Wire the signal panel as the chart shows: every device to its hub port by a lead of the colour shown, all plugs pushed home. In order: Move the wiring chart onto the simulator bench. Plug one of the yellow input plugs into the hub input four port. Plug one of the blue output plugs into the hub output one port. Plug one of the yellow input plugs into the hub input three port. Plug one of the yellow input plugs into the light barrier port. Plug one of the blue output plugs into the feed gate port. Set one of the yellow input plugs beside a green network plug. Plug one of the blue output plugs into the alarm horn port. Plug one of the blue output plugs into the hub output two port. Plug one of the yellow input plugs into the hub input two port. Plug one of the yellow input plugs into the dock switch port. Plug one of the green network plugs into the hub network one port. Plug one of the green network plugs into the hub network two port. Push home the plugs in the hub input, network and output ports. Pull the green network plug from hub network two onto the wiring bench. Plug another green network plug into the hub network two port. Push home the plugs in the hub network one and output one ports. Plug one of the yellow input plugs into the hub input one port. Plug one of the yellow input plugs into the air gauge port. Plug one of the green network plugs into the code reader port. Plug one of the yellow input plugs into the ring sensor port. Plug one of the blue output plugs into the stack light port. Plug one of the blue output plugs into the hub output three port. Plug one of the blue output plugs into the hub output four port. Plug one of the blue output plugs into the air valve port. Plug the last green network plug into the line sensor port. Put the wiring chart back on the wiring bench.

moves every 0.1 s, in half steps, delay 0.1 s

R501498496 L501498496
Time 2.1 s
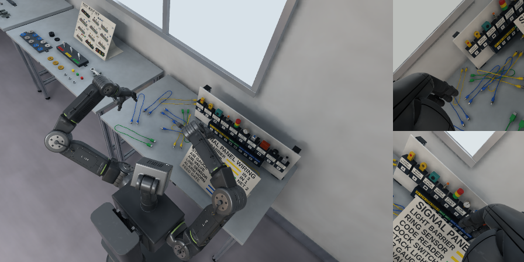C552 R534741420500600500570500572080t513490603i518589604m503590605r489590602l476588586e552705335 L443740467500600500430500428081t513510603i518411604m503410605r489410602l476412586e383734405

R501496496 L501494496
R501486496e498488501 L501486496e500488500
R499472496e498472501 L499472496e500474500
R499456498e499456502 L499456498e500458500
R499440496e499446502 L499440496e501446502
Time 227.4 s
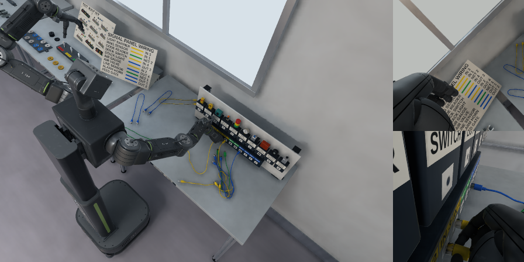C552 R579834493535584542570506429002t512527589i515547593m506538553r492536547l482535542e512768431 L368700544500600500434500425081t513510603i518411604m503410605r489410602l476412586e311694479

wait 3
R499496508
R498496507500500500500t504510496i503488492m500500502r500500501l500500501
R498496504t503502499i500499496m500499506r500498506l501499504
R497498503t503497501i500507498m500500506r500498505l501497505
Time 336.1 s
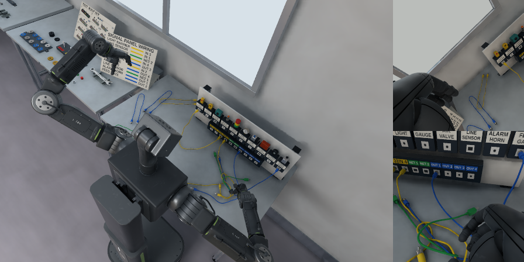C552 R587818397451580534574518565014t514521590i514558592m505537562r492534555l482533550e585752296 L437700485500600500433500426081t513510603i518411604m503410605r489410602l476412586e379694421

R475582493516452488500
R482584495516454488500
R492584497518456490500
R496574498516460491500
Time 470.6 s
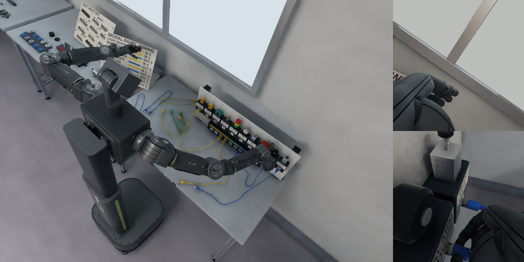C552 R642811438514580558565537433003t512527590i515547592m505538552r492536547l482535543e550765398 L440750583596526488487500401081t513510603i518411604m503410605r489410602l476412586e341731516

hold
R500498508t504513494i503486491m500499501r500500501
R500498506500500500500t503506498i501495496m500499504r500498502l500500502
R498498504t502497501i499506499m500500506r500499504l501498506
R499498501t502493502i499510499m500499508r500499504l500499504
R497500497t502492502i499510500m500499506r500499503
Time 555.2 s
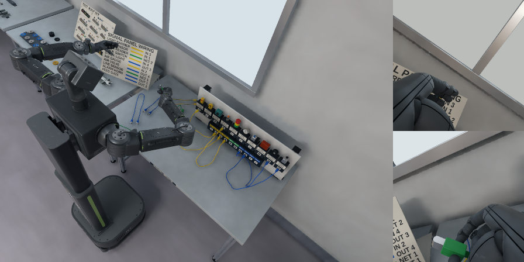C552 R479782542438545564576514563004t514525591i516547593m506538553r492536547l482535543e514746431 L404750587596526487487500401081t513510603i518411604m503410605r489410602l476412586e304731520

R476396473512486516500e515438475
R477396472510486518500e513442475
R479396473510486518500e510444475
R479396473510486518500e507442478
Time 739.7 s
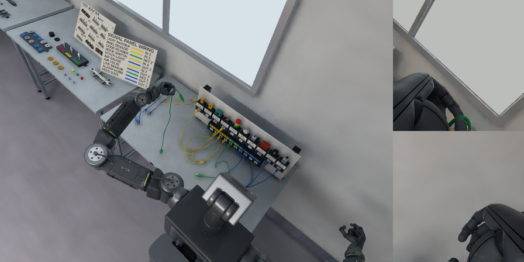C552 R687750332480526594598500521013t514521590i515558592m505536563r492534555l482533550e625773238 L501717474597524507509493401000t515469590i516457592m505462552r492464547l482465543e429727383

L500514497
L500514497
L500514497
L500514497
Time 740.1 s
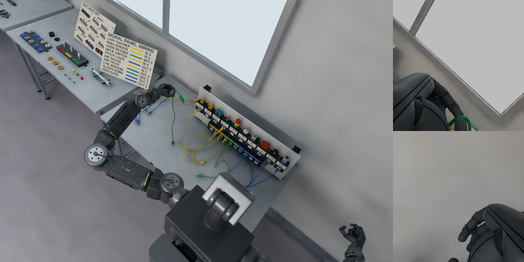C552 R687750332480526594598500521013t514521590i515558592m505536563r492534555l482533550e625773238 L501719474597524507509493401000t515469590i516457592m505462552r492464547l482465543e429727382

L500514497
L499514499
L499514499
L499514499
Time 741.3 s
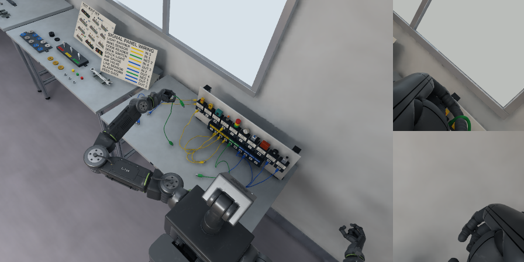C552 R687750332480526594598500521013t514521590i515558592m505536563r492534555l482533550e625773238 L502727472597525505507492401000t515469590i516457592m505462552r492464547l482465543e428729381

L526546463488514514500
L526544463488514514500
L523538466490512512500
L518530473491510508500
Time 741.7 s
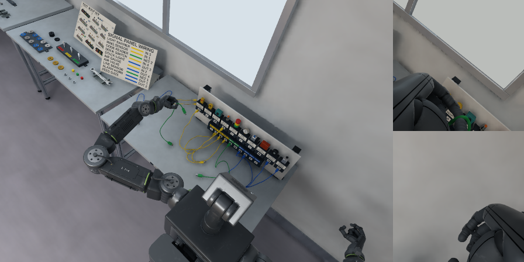C552 R687750332480526594598500521013t514521590i515558592m505536563r492534555l482533550e625773238 L506735467595532497501486401000t515469590i516457592m505462552r492464547l482465543e428728380

L511520482494506505500
hold
hold
hold
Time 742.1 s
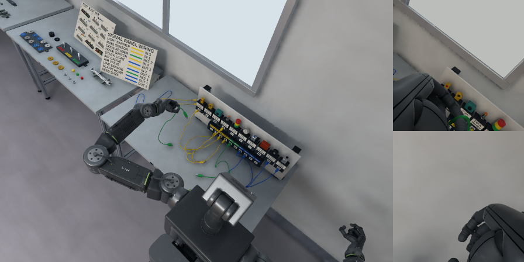C552 R687750332480526594598500521013t514521590i515558592m505536563r492534555l482533550e625773238 L508738464594534492498483402000t515469590i516457592m505462552r492464547l482465543e428728380

hold
hold
hold
L500498497
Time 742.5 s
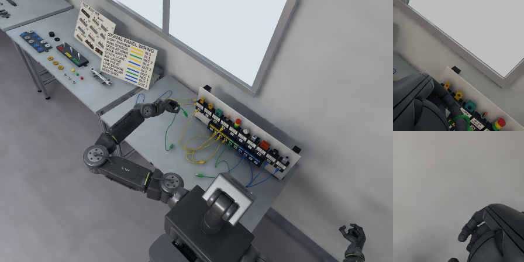C552 R687750332480526594598500521013t514521590i515558592m505536563r492534555l482533550e625773238 L508738464594535492498483402000t515469590i516457592m505462552r492464547l482465543e428728380

hold
hold
L500500497
hold
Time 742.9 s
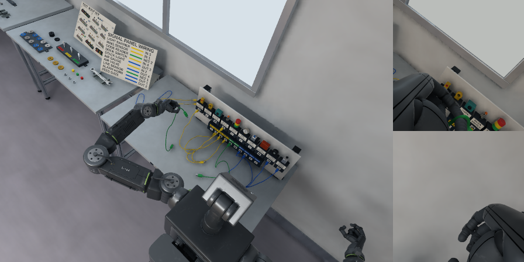C552 R687750332480526594598500521013t514521590i515558592m505536563r492534555l482533550e625773238 L508738464594535492498483402000t515469590i516457592m505462552r492464547l482465543e428728380

hold
hold
hold
hold
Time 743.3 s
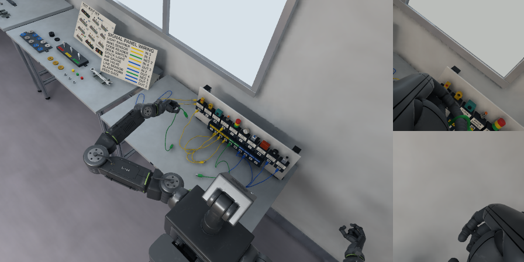C552 R687750332480526594598500521013t514521590i515558592m505536563r492534555l482533550e625773238 L508738464594535492498483402000t515469590i516457592m505462552r492464547l482465543e428728380

hold
hold
hold
hold
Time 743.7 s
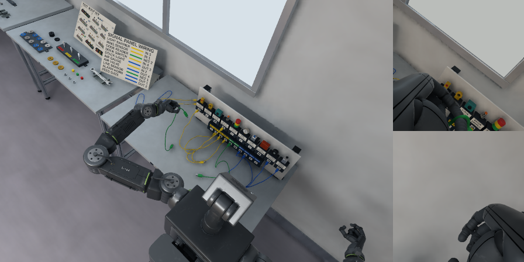C552 R687750332480526594598500521013t514521590i515558592m505536563r492534555l482533550e625773238 L508738464594535492498483402000t515469590i516457592m505462552r492464547l482465543e428728380

hold
hold
hold
hold
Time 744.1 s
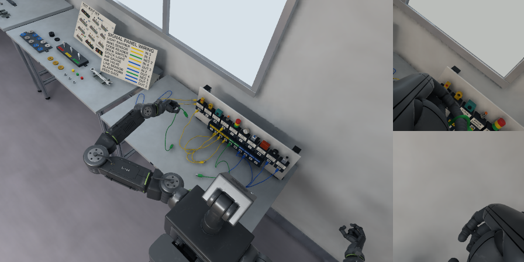C552 R687750332480526594598500521013t514521590i515558592m505536563r492534555l482533550e625773238 L508738464594535492498483402000t515469590i516457592m505462552r492464547l482465543e428728380

hold
hold
hold
hold
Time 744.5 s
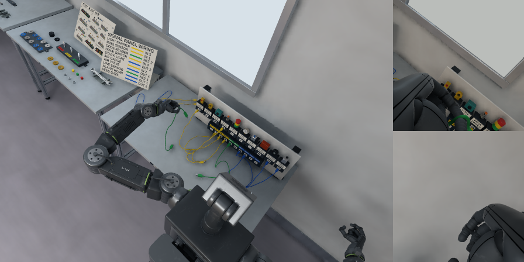C552 R687750332480526594598500521013t514521590i515558592m505536563r492534555l482533550e625773238 L508738464594535492498483402000t515469590i516457592m505462552r492464547l482465543e428728380

L515522475491510508500
L529548452482518516500
L543570431476526524500
L547580421473528527500
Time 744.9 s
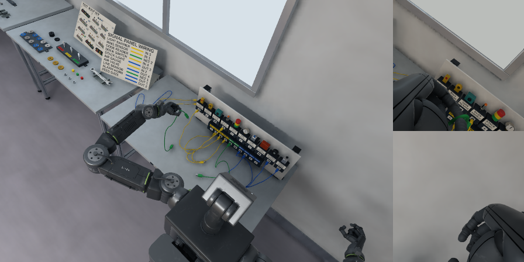C552 R687750332480526594598500521013t514521590i515558592m505536563r492534555l482533550e625773238 L511742460591538486494478403000t515469590i516457592m505462552r492464547l482465543e428727380

L549582417472530528500
L549582417472528531500
L549584417472528531500
L549584417472526531500
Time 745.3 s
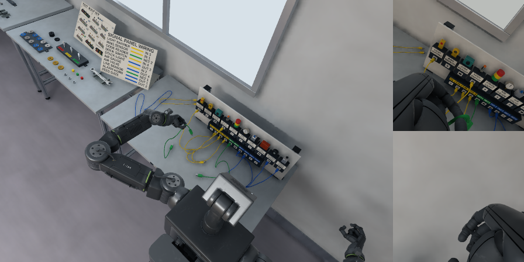C552 R687750332480526594598500521013t514521590i515558592m505536563r492534555l482533550e625773238 L518755447581548467485462409000t515469590i516457592m505462552r492464547l482465543e429724382

L552584417472526531500
L553584419474526531500
L556584422482526527500
L561586425491528519500
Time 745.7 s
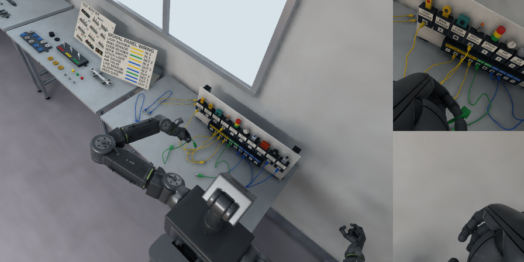C552 R687750332480526594598500521013t514521590i515558592m505536563r492534555l482533550e625773238 L525768434567554450480447417000t515469590i516457592m505462552r492464547l482465543e432722389

L566586429497530511500
L568586430500530508500
L570586431501530507500
L570588431503530506500
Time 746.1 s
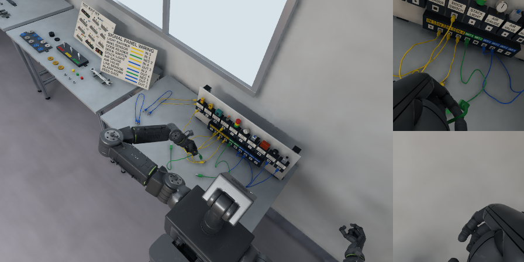C552 R687750332480526594598500521013t514521590i515558592m505536563r492534555l482533550e625773238 L535782423555557439472443422000t515469590i516457592m505462552r492464547l482465543e438724398

L571586432503532506500
L571586432503532506500
L571586432503530506500
L571586432504528504500
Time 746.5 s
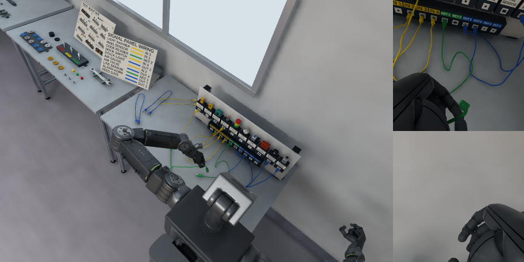C552 R687750332480526594598500521013t514521590i515558592m505536563r492534555l482533550e625773238 L546795413542559431462443428000t515469590i516457592m505462552r492464547l482465543e446732409

L574580433510524502500
L575572434517520498500e580568546
L578562437526514493500
L579554439532510490500
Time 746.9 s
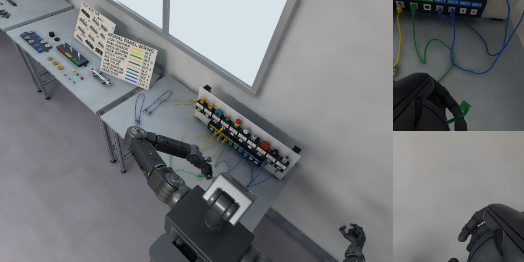C552 R687750332480526594598500521013t514521590i515558592m505536563r492534555l482533550e625773238 L557808403532563429453446430000t515469590i516457592m505462552r492464547l482465543e458744418

L581548440536508486500
L581546440536506483500
L581544440536504483500
L579546441536504483500
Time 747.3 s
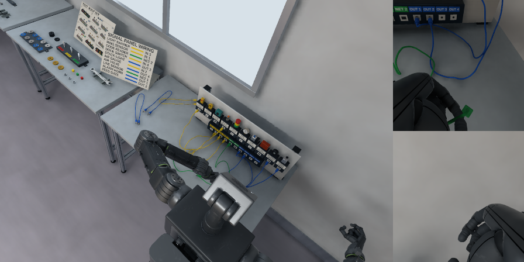C552 R687750332480526594598500521013t514521590i515558592m505536563r492534555l482533550e625773238 L569816394533573440446462425000t515469590i516457592m505462552r492464547l482465543e470755422

L573548447535504482500
L563550453535504482500
L545554467531502483500e544572471
L526554479526500484500e524558470
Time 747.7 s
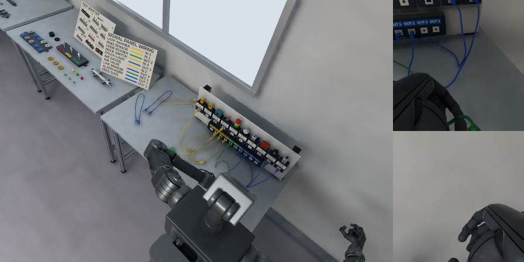C552 R688750332480526594598500521013t514521590i515558592m505536563r492534555l482533550e625773238 L580824387538579452441481421000t515469590i516457592m505462552r492464547l482465543e481769420

L509556492520500487500e505544473
L494556503515500489500e491532476
L481552512e482518481
L472548520504498496500e477508486
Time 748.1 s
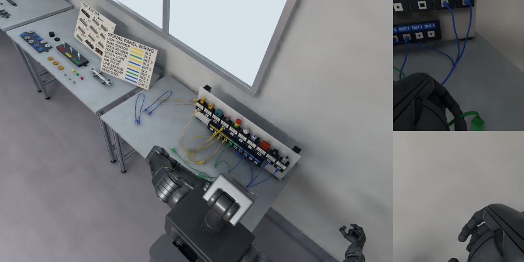C552 R687750332480526594598500521013t514521590i515558592m505536563r492534555l482533550e625773238 L583833386543581460440493420000t515468590i516457592m505462552r492464547l482465543e483777416

L468546524
L468542527
L468542527
L466540528
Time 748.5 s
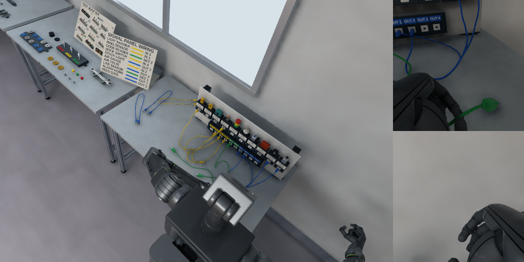C552 R687750332480526594598500521013t514521590i515558592m505536563r492534555l482533550e625773238 L579840389545581462441495420000t515468590i516457592m505462552r492464547l482465543e480778414

L469534523
L475528520
hold
hold
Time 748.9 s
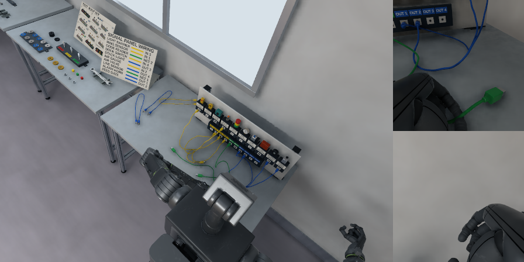C552 R687750332480526594598500521013t514521590i515558592m505536563r492534555l482533550e625773238 L575845393545581462441495420000t515468590i516457592m505462552r492464547l482465543e476777413

hold
hold
L497500500
hold
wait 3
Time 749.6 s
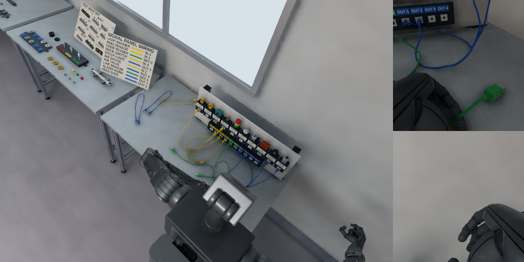C552 R687750332480526594598500521013t514521590i515558592m505536563r492534555l482533550e625773238 L574846393545581462441495420000t515468590i516457592m505462552r492464547l482465543e476777412

L497500500
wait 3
Lt500495498i501506496m500501501r500500501l500500501
Lt500501500i500498499m500499503r499500503
Lt500509502i499488500m500501507r500502506l500501504
Lt499511501i498485500r500502507l501502506
hold
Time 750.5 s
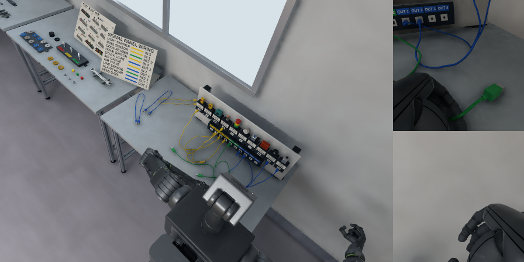C552 R687750332480526594598500521013t514521590i515558592m505536563r492534555l482533550e625773238 L574846393545581462441495420000t515470590i516454591m505462555r491465550l482466544e476777412

Lm500501504r500501503
Lr500500502l500500501
Ll500500501
hold
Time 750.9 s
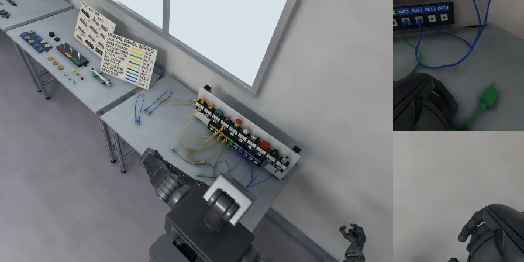C552 R687750332480526594598500521013t514521590i515558592m505536563r492534555l482533550e625773238 L574846393545581462441495420014t514479591i514442592m505464561r492466555l482467549e476777412

hold
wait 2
L497490500501496499500
L497474500501486499500
L502462496503476497500
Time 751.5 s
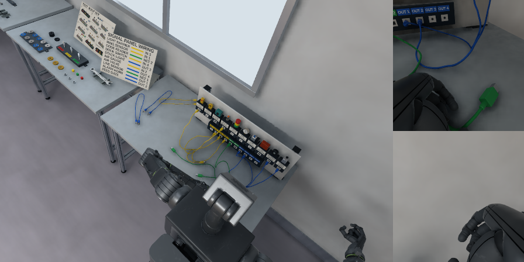C552 R687750332480526594598500521013t514521590i515558592m505536563r492534555l482533550e625773238 L574845394545581462442495419014t514479591i514442592m505464562r492466556l482467550e475777412

L508458490503468497500e503516489
L521466484506464497500r500500499e521532481
L534482477506462497500e540550472
L541496476506464497500
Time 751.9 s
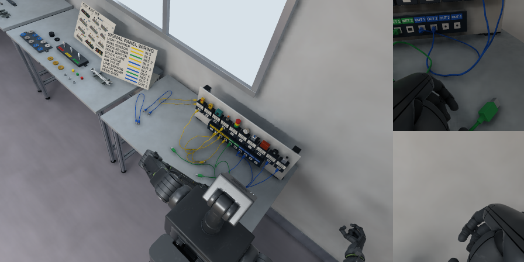C552 R687750332480526594598500521013t514521590i515558592m505536563r492534555l482533550e625773238 L576840393551581472455497411014t514479591i514441592m505464562r492466556l482467550e475779411

L539504478506468497500
L529504482503476497500
hold
hold
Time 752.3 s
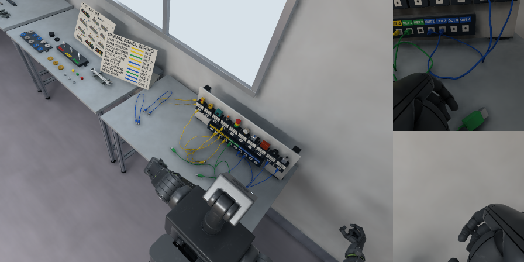C552 R688750332480526594598500521013t514521590i515558592m505536563r492534555l482533550e625773238 L582840390556581482470500405014t514480591i514441592m505464562r492466555l482467550e482787406

hold
hold
hold
L501502501511492498500
L506502503520484495500
